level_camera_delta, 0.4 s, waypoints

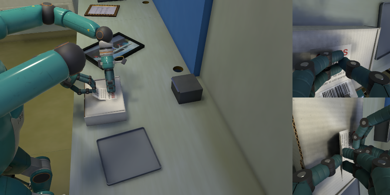R -242 693 789, 73 67 14, 66 -74 13, 0, tips 0 -6 145, 12 8 146, -12 7 146. L -161 703 803, 9 85 -52, 15 -53 -83, 0, tips 0 4 145, 12 -4 146, -12 -6 146. Base. Camera 787, -1 69 73, 100 1 0

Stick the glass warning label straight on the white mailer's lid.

R500501500500500501500t500505498i500496498m500495498 L498518498500500500501t500499499i500503499m500501500 B500500500
